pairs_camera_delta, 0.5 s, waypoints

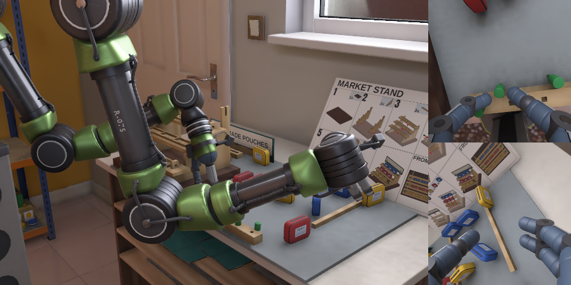R 299 76 1003, 47 44 76, 25 76 -60, 45, tips 0 -32 146, 12 30 147, -12 30 147. L -16 116 1187, 9 90 44, 41 37 -84, 60, tips 0 17 146, 12 -103 129, -12 -16 147. Base. Camera 1419, -3 -94 -33

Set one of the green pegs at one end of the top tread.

R: grip=-1 thumb thumb_x=+0 thumb_y=+0 thumb_z=+0 index index_x=+0 index_y=+0 index_z=+0 middle middle_x=+0 middle_y=+0 middle_z=+0 | L: position x=+0 y=+12 z=+5 rotation rx=+0.3 ry=+0.0 rz=-0.3 grip=-1 thumb thumb_x=+0 thumb_y=+0 thumb_z=+0 index index_x=+0 index_y=+0 index_z=+0 middle middle_x=+0 middle_y=+0 middle_z=+0 | base forward=+0 left=+0 turn_left=+0.0
